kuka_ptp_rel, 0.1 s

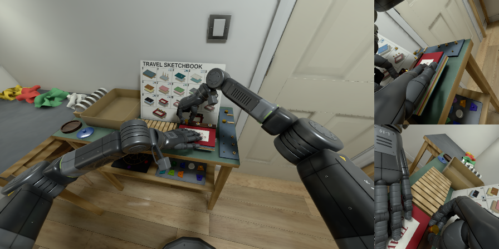R joints 94 11 -70 58 102 -73 -44, 603 41 877, -1 5 -100, 6 100 5, 9, tips 15 35 124, 25 59 126, 6 60 124, -10 40 63, -21 39 57. L joints 67 41 -57 126 55 -73 26, 454 55 832, 9 -8 -99, -67 73 -12, 30, tips 56 -104 75, 27 -143 97, 4 -153 102, -18 -145 98, -40 -123 85. Torso joints 171. Base. Head 4 33. Camera 173 7 1256, 73 6 -68, 7 -100 -1

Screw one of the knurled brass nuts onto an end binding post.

R: PTP_REL {A1 0.48, A2 2.01, A3 -1.96, A4 5.09, A5 -4.25, A6 3.93, A7 11.84}
R: GRIP(0.0)
R: SET_index({index_x -0.6, index_y -1.8, index_z -0.2})
R: SET_middle({middle_x 0.0, middle_y -0.9, middle_z 0.1})
R: SET_little({little_x -0.3, little_y 0.0, little_z -1.6})
L: GRIP(14.7)
